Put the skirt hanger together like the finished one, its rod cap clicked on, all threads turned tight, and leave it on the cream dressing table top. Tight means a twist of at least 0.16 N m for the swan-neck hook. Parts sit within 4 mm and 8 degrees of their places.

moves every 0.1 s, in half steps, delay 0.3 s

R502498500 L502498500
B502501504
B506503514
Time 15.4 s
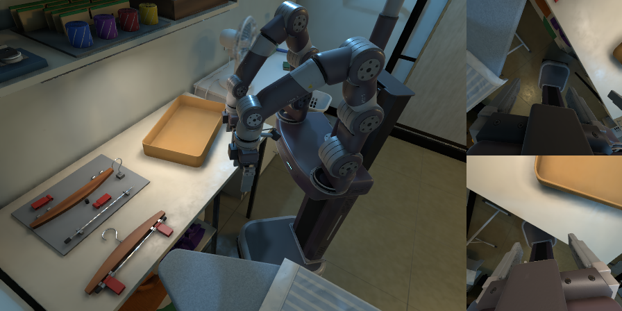C542 R508674467501600500481500598094e547563488 L513651393500600500480500598094e572559404

B511507527
B516510540
B520513552
B524516561
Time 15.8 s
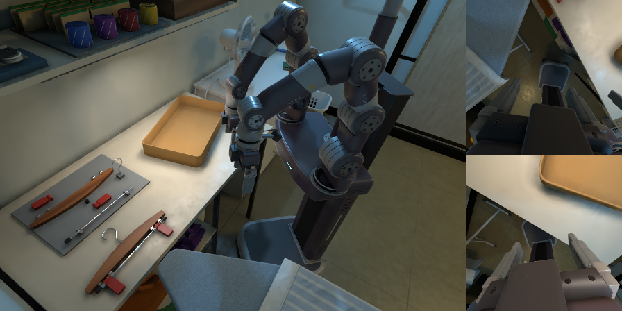C542 R506673461501600500475500597094e544563484 L514650387500600500474500597094e573559401

B527518569
B529519574
B529520575
B528519573
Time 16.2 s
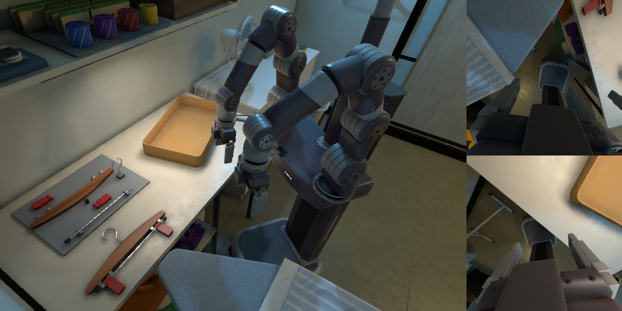C542 R497674434501600500457500590094e532563466 L520650363500600500456500590094e574559389

B526518569
B525517564
B522514555
B517511544
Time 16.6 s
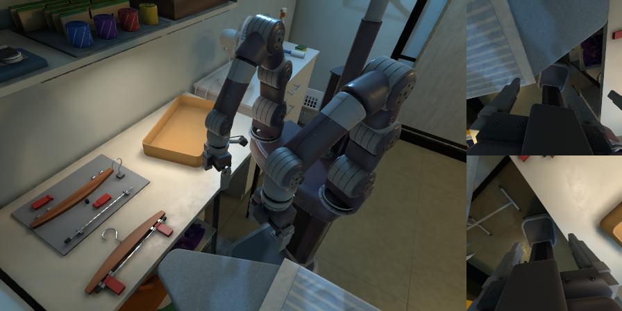C542 R495674405501600501441500581094e521563441 L530651340500600500440500580094e580559376

B513508533
B508505519
hold
hold
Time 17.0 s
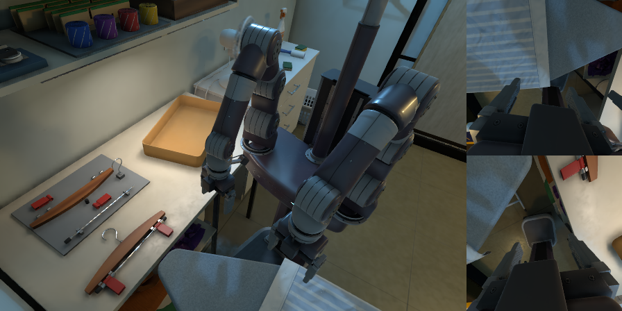C542 R496674385501600501430500571094e518563424 L541651325500600501429499571094e585559368

hold
hold
hold
hold
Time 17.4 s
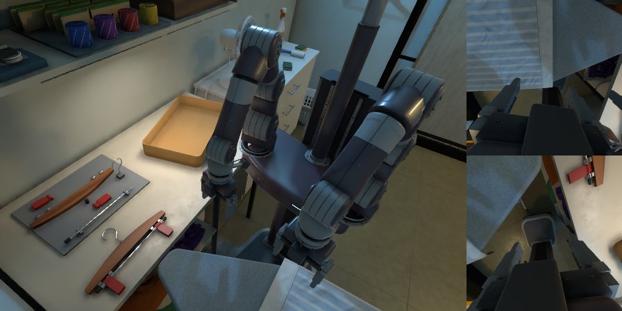C542 R497673384501600501429500571094e517563422 L542650325500600500428500570094e585559367

hold
hold
R472500519500498500460
R442502538500496502460
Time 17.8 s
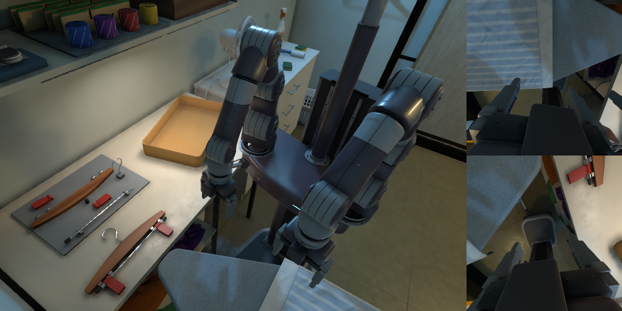C542 R496674384501600501429500571094e517563422 L542651324500600500429500570094e585559367

R417504553499496504460
R405506561501494504480
R400506565501492504500
R396504566501492504500
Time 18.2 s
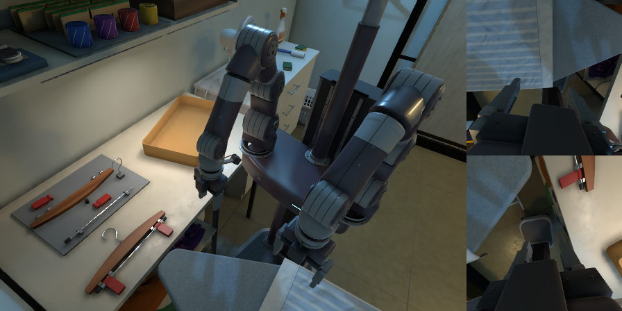C542 R486674390500600500428500569045e513563424 L542650324500600500429500570094e585559367

R396504566503494505500
R398506564503494507500
R398506566503494507500
R400504567501494504500
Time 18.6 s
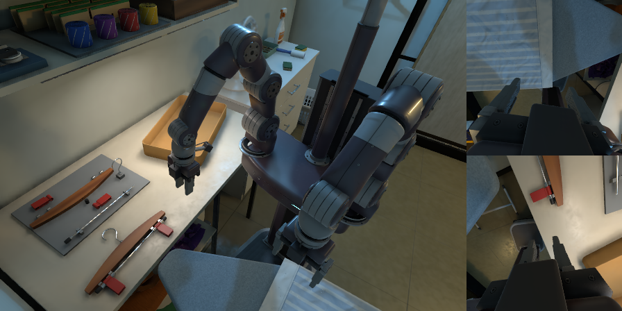C542 R464676404499600500424499565034e502566428 L542650324500600500429500570094e585559367

R400504567501494504500
R398506566503492507500
R398506564503492507500
R398504564501494506500
